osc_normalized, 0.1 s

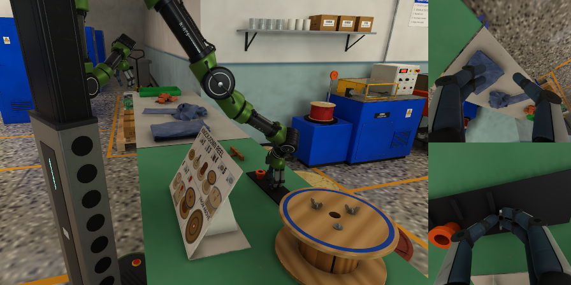R 487 -453 826, 0 0 -100, -56 -83 0, 5, tips 0 -12 145, 12 11 147, -12 9 147. L 365 422 1156, 21 15 -97, -20 97 11, 46, tips 0 32 146, 12 -31 146, -12 -31 146. Base. Camera -415 -905 1385, 70 61 -36, 66 -75 1

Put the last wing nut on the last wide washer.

[0.001, -0.001, 0.047, 0.000, 0.000, 0.000, 1.00, 0.000, 0.000, 0.000, 0.000, 0.000, 0.000, 0.000, 0.000, 0.000, 0.000, 0.000, 0.000, 0.000, 0.000, 0.000, 0.27, 0.000, 0.000, 0.000, 0.000, 0.000, 0.000, 0.000, 0.000, 0.000, 0.000, 0.000, 0.000]
